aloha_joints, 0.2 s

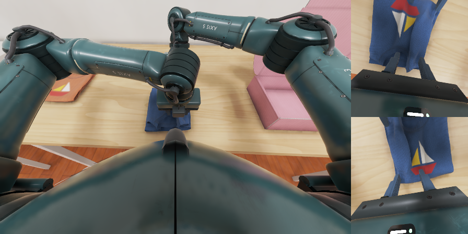R joints 95 7 -96 61 -68 98 -125, 486 -13 843, -31 1 -95, 0 100 1, 50. L joints 92 14 -88 121 -105 97 106, 352 -7 843, 31 1 -95, 1 -100 -1, 50. Torso joints 250. Base. Head 0 55. Camera 101 0 1167, 57 0 -82, 0 -100 0
[1.598, 0.242, -1.540, 2.108, -1.832, 1.688, 1.855, 0.45, 1.659, 0.119, -1.673, 1.073, -1.191, 1.709, -2.181, 0.45, 0.250, 0.000, 0.000, 0.000, -0.001, 0.959]

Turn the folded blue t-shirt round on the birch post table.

[1.598, 0.237, -1.540, 2.104, -1.832, 1.688, 1.856, 0.48, 1.659, 0.123, -1.673, 1.076, -1.191, 1.709, -2.182, 0.48, 0.250, 0.000, 0.000, 0.000, 0.000, 0.959]
